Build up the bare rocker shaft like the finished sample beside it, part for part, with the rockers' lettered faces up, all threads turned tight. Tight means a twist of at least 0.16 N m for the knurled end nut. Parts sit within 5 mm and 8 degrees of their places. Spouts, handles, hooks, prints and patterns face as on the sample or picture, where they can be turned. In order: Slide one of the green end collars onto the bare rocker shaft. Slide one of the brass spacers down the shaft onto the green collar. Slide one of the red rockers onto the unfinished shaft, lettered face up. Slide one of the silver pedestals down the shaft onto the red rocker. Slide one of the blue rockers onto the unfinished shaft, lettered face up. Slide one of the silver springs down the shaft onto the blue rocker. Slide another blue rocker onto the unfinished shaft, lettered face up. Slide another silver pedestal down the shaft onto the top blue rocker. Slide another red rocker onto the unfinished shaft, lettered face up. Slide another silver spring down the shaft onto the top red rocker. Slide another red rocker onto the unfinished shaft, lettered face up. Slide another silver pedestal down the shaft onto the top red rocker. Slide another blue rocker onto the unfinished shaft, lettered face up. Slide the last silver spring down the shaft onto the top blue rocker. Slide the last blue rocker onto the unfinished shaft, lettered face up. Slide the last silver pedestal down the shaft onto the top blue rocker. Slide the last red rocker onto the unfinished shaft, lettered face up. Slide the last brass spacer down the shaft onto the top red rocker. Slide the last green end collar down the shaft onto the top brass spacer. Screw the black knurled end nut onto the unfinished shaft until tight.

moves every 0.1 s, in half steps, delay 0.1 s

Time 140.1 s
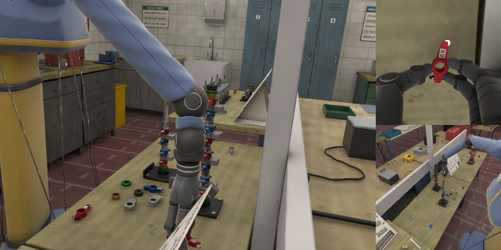C516 R503633446500600500457500410021t500479676i515525678m485520677e422469473

R476412598501504502500i500489497
R476412598501510502500
R476412598501518502500
R476412598501524502500
R478412599503528501500e481470489
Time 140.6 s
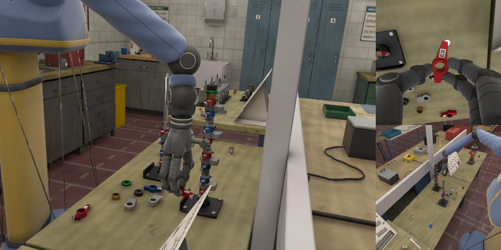C516 R497607473501600499451500413021t500479676i515524678m485520677e408456464

R477412599504530503500e487474493
R477412597502532504500e487480496
R477412597502536504500e492484497
R479412596501538502500e498482501
R480410598501538502500e506480504
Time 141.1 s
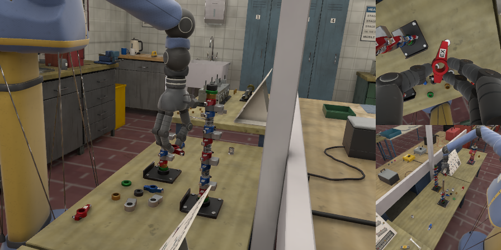C516 R492587496501600499431500428021t500479676i515524678m485520677e401449461

R480410598501538502500e512480505
R482410597501538502500e517478507
R482410597502540504500e522480509
R482410597502540504500e529474512
R483412599501538502500t500508498i500488496e535470516
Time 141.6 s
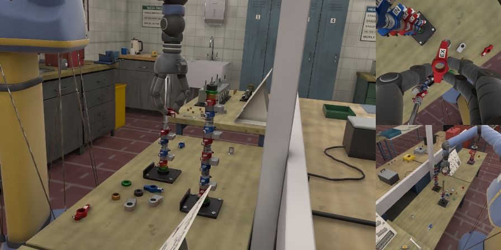C516 R486561523501600500409501459021t500479676i515524678m485520677e403443462

R484410600501538502500e543466523
R485414602502538504500
R484416605502536504500
R484424609501534502500
R482436615501532502500e567458544
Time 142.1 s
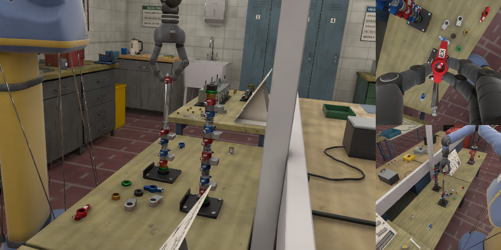C516 R482539549501600500400501492021t500478677i515524678m485519677e414434468

R480462620501528502500e576438558
R480486616501524502500e577424567
R482504592501518502500e559434560
R483512567501512502500e543456545
R488508533e517480520
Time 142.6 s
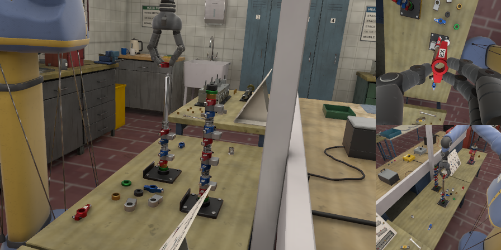C516 R478531577501600499401501516021t500478677i515524678m485519677e433417484

R495502512
R496498502
hold
R498496505501500502500
hold
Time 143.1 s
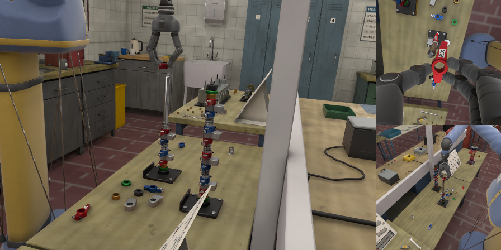C516 R476533581501600500402501518021t500478677i515524678m485519677e436414487

R505498497
R517500485t500509497m500497499
R521502480
R516506483
R509508491499500498500
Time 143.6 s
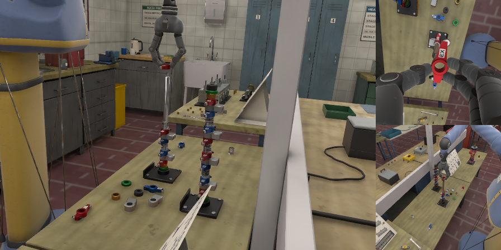C516 R479533578499600500402499518021t500478677i515524678m485519677e435415486

R502510499
R497514504
R496520505
R497524504
R498526501
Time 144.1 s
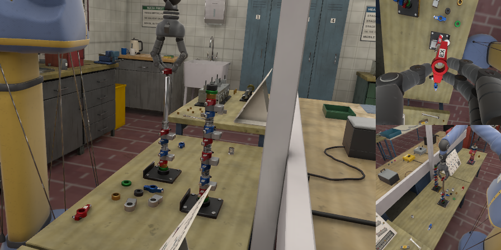C516 R481538577500600500402500518021t500478677i515524678m485519677e436418486

R496530502e504514500
R496536502
R499538503506500499500
R498536501519500502500
R499534498529500503500
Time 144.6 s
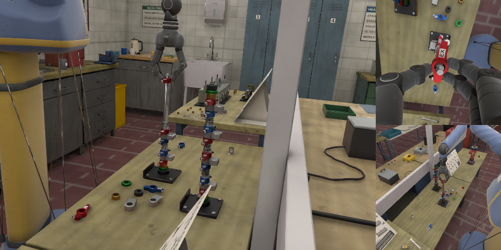C516 R481547577500600501402500518021t500478677i515524678m485519677e437423486

R498534496536500504500
R500534496540500504500
R500534496539500502500
R500534496537500502500m500499500e432548458
R499534498532500502500e447540471
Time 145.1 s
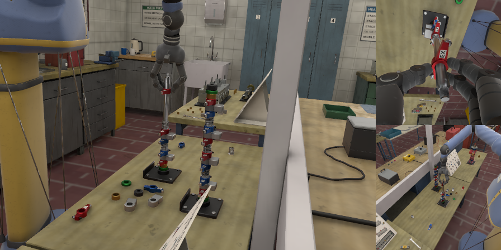C516 R481557576495595531402490516020t500478677i515524678m485518677e420437471

R498536501523500502500e469530482
R498540501m500498499e489526492
R499550503e506526504
R497568504e514532506
R497572504e518530509
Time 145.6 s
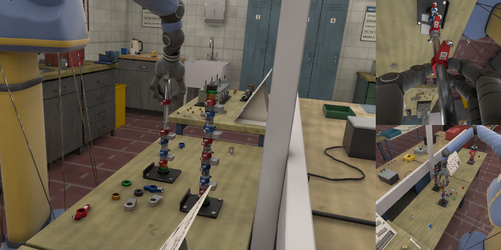C516 R481566576494588546402486514019t500479677i515524678m485516676e415444468

R498560501
R496542502
R496524502
R497510504
hold
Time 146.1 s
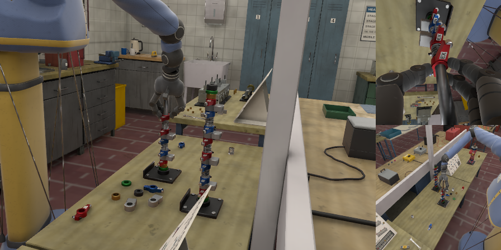C516 R481583576494588546402486514019t500479677i515524678m485516676e419450470

hold
hold
Rt500504499i500494498
Rt500499500i500499500
Rt500498500i500501500m500502500
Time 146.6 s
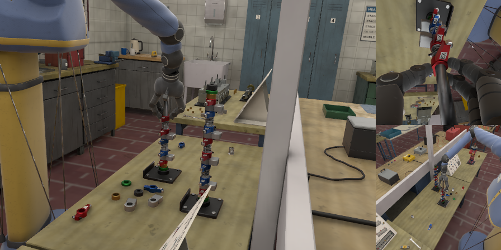C516 R481583576494588546402486514019t500478677i515525678m485516676e419451470

Rt500497500i500503500m500503500
Rt500497500i500504500m500505500
R498498501t500492500i500507500m500510501
Rt500490500i500508500m500513502
Ri500504500m500511502
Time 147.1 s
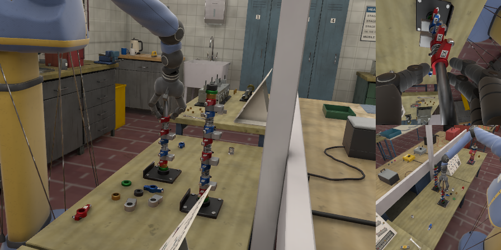C516 R481583576494588546402486514033t500471677i515531678m485523676e419451470

Rm500507501
hold
Rm500502500
hold
Rm500501500
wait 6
R491484487500514500500
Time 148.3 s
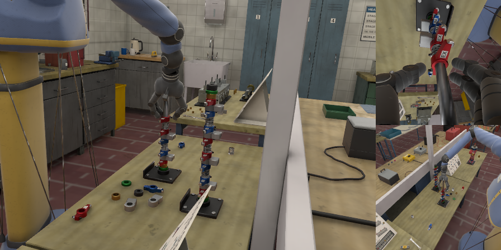C516 R481583576494588546402486514046t500465677i515534678m485533678e419451470

R482470469500530500500
R467468449498548501500
R455474438497560499500
R451492431496572500500
R455510429495580503500t500501500i500499500m500499500
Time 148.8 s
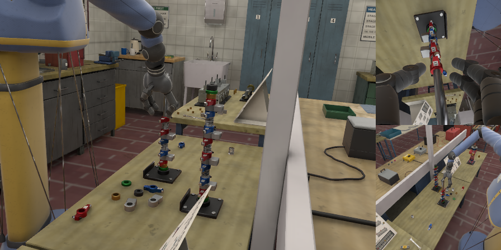C516 R476578566509589545411486544046t500465677i515534678m485533678e398451460

R461524432493584504500
R468532438493584504500
R475540443494584505500e463504490
R477546446495584507500e493506499
R484546450496584506500e515506503
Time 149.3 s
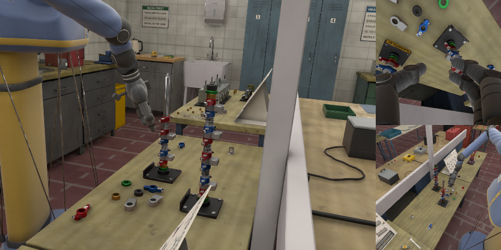C516 R467586545534592521474488596044t500466677i515533678m485532678e376454454

R483550453496584506500
R486548455496580506500
R488548459497578508500
R491550460500578509500
R491550460500576509500e574518525
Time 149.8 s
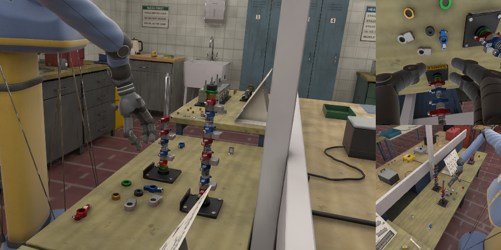C516 R463600532533594494548489587044t500466677i515533678m485532678e385457457

R490552458502578508500e570514523
R491554455501580506500e566520525
R488560450503584505500e557524525
R489564447503586505500
R488566446505584504500
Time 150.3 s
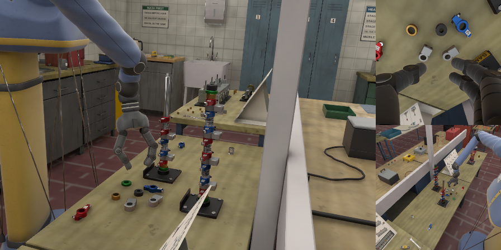C516 R461616519516596479594491532044t500466677i515533678m485532678e402462463

R484568443504578503500
R484562447501568502500
R486552460500552500500
R491534478499532498500e495530503
R493516490499514498500
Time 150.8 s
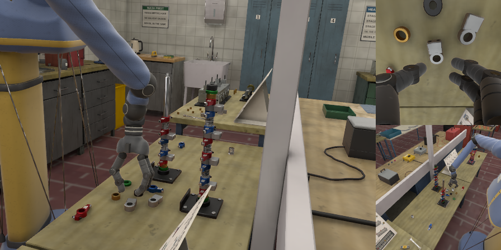C516 R457633505500597476596493472044t500466677i515533678m485532678e408470466

hold
hold
hold
R498516501500502500500
R498536501500504500500
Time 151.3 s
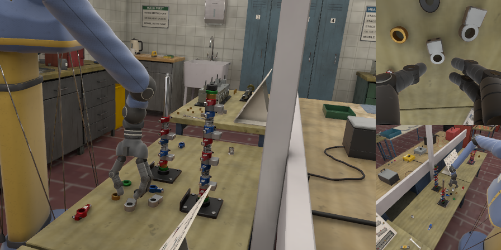C516 R457634505500597476595492469044t500466677i515533678m485532678e407473466

R498540501
R498532501
R498522501500500500500
R496514502
hold
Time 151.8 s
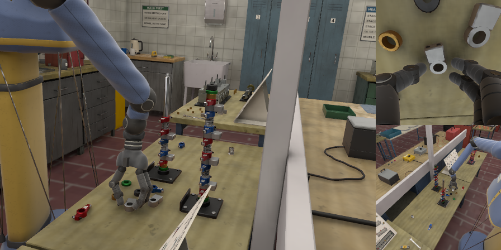C516 R457643504499597476594493467044t500466677i515533678m485532678e410478469

hold
Rt500505500i500495500m500496500
Rt500513500i500488500m500488500
Rt500513500i500488500m500488500
Rt500513500i500487500m500488500
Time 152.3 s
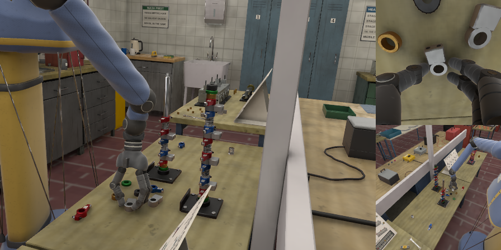C516 R457644504499597476594493467029t500474677i515526678m485525678e410478469

Rt500502499i500498499m500500499
R498498501t500505497i500495497m500499498
Rt500509495i500493496m500496497
Rt500508497i500494498m500496499
hold
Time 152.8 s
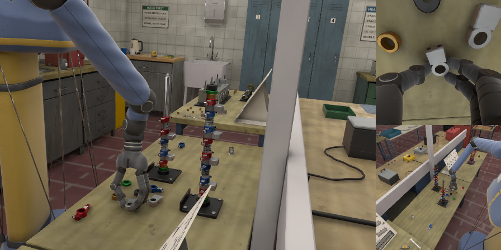C516 R457644504499597476594493467024t500477676i515525678m485522677e410478469

Rt500506498i500493498
hold
hold
R499488503
R499478503
R499462507500492500500e494478492
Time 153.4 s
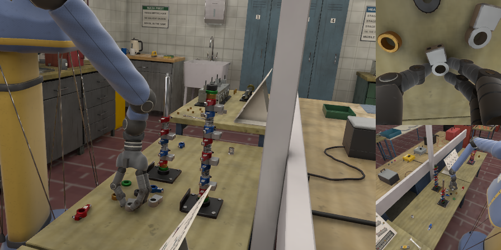C516 R457644504499597476594493467024t500477676i515525678m485522678e410478469

R501448515500480500500
R506430526500458500500t500507498i500492498
R507418537500438500500t500508497i500491497m500496498
R507414541500424500500t500509497m500495498
R508416543500418500500e457456477
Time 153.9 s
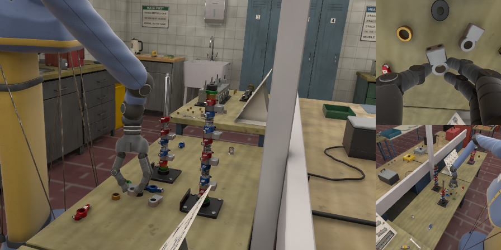C516 R458631508504597476599493489023t500477676i515524678m485522678e404470465

R511422539500418500500i500491497m500496499
R511426539500416500500
R508430538500416500500
R510430537500416500500
R512434537501416502500
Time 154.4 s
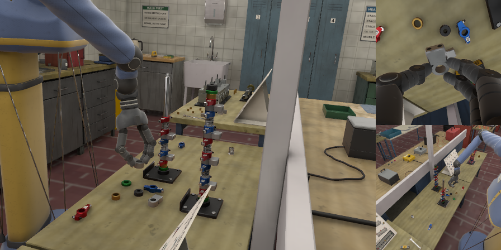C516 R461609520521597487575493566022t500478676i515524678m485521677e391461459

R511436535501416502500
R512438532502416499500e457476490
R513438534502416499500
R513438534500416500500
R510438533500414500500
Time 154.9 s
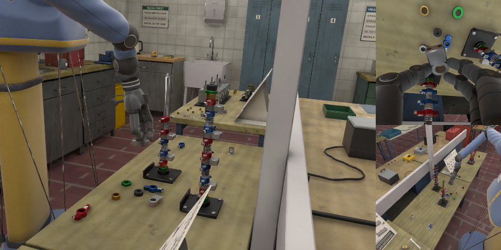C516 R465592529524597505507493599022t500478676i515524678m485521677e380455455

R513438534501416502500
R511438535501416502500
R511440535500416500500
R511438535500416500500e537480506
R512436537501414502500i500490497m500498500
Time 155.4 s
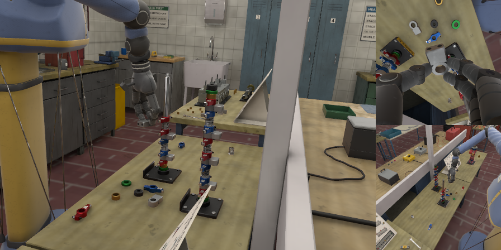C516 R468577538513597520435493576022t500478676i515524678m485521677e381452455

R513436538501416502500
R512436541500416500500
R511434544498416501500e578468525
R512432546498416501500e587464534
R512430546498416501500e585462535
